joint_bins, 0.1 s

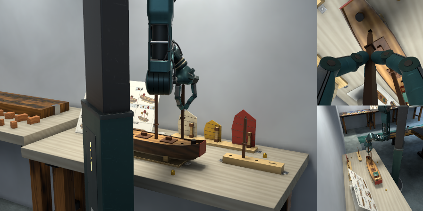R joints -60 -13 130 -43 -109 -111, 245 143 985, 0 -1 -100, -89 45 -1, 7, tips 0 -11 153, 9 5 152, -12 7 152. Torso joints 833. Base. Camera -514 -1277 1377, 41 88 -24, 91 -42 0

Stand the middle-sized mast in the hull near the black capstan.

128 128 127 128 129 129 0 128 128 128 128 128 128 128 128 128 128 128 128 128
